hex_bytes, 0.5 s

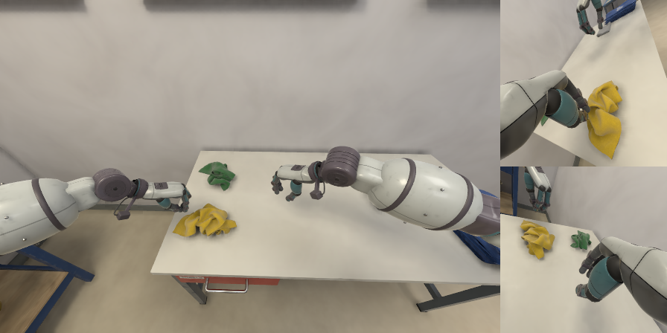R 129 505 408, -6 100 6, -69 -9 71, 27, tips 21 34 153, 30 82 155, 6 82 155. L -271 567 383, 9 99 6, -83 11 -55, 0, tips 20 -51 152, 31 -65 155, 6 -64 154. Base. Head 0 42. Camera 1506, 0 67 74, 100 0 0

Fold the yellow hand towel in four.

800800800800800800C518008008008008008008008008007B698EA8A7457FD8A0B417F494280B80B6D280D7FD708802800800800800800
